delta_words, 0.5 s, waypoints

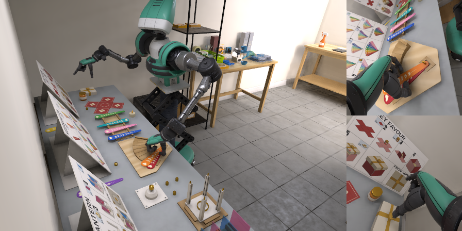R -594 586 1553, -28 95 -11, -84 -30 -45, 72, tips 15 -12 123, 15 106 124, 6 44 75, -10 40 67, -21 39 59. L -45 738 913, -2 100 -8, 89 -2 -45, 20, tips 17 -22 106, 17 -72 108, 6 -43 72, -10 -41 61, -22 -40 56. Base. Camera 747, 3 49 87, 100 -6 0

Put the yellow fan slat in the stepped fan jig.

R right 0 close 1t500500500i500500500m500499500r500500500l500500500 L up 10 open 1t500501500i500500500m500500502r500500505l500500503
